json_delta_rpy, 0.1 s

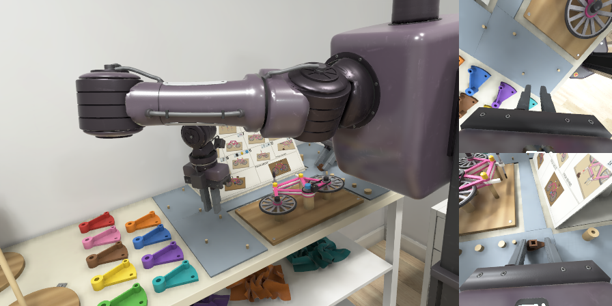R 528 -250 822, 10 72 -68, 99 -14 0, 37. L 390 280 930, 0 0 -100, -89 -45 0, 19. Base. Camera -305 587 1376, 81 -44 -37, -52 -84 -13

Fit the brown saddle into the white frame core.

{"right": {"position": {"x": 0.1, "y": 0.4, "z": 5.1}, "grip": 0.00}}
